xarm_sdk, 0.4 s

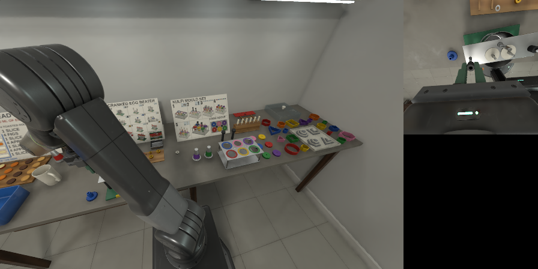R 389 342 171, 0 0 -100, 0 -100 0, 17. Base. Camera -87 -21 685, 74 -20 -65, -27 -96 0
arm.set_servo_cartesian([388.9, 341.7, 170.9, 179.9, 0.1, 0.0])
arm.set_gripper_position(128)
base.move(0.0, 0.0, 0.0)

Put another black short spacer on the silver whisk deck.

arm.set_servo_cartesian([389.2, 341.8, 167.5, 180.0, 0.1, 0.0])
arm.set_gripper_position(0)
base.move(0.0, -0.2, 0.0)
